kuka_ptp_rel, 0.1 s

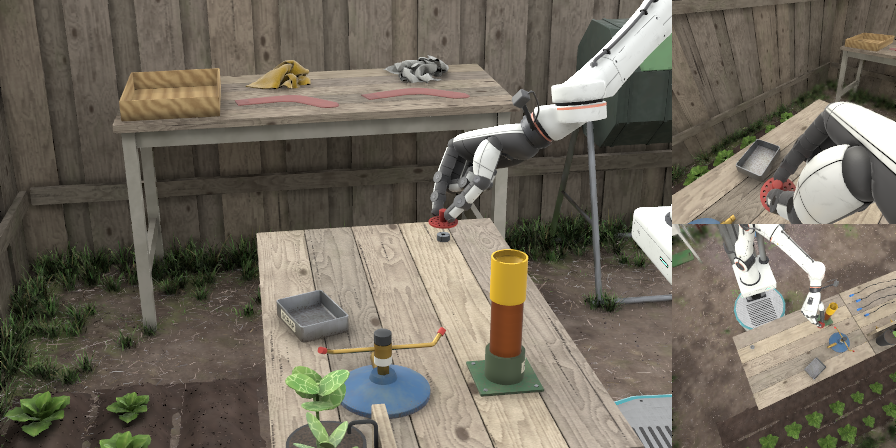R joints -40 14 101 -75 60 128, 670 308 266, 51 31 -80, 54 -84 1, 1, tips 21 50 176, 23 81 178, 9 64 89, -14 61 80, -31 59 72. Torso joints 479. Base. Camera 911 1883 890, -3 -92 -38, -100 4 -3

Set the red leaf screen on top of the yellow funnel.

PTP_REL {A1 -2.35, A2 -0.15, A3 -0.76, A4 -0.21, A5 1.90, A6 -0.39}
GRIP(0.0)
